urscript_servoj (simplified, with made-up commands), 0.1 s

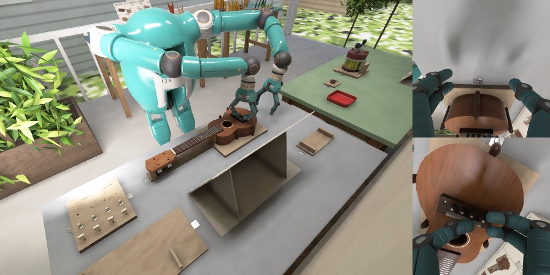R joints 97 -9 -69 40 74 -92 35, 455 174 81, 5 -11 -99, 85 53 -2, 15, tips 0 -18 129, 12 15 131, -12 14 130. L joints 63 85 -69 101 -75 62 28, 427 344 57, 1 -28 -96, 100 5 -1, 89, tips 0 54 145, 12 -53 147, -12 -53 147. Torso joints 478. Base. Camera 995 -347 646, -63 38 -68, 54 84 -3
right: servoj([1.7002, -0.1610, -1.2112, 0.6928, 1.2897, -1.5985, 0.6116])
right: rq_move(224)
right: set_thumb([0.000, -0.018, 0.129])
right: set_index([0.012, 0.015, 0.131])
right: set_middle([-0.012, 0.014, 0.130])
left: servoj([1.0986, 1.4754, -1.2103, 1.7606, -1.3141, 1.0870, 0.4894])
left: rq_move(74)
left: set_thumb([0.000, 0.054, 0.145])
left: set_index([0.012, -0.053, 0.147])
left: set_middle([-0.012, -0.053, 0.147])
set_torso([0.478])
set_base([0.000, 0.000, 0.0000])

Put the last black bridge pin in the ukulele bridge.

right: servoj([1.7002, -0.1591, -1.2110, 0.6971, 1.2890, -1.5986, 0.6140])
right: rq_move(223)
right: set_thumb([0.000, -0.018, 0.130])
right: set_index([0.012, 0.014, 0.131])
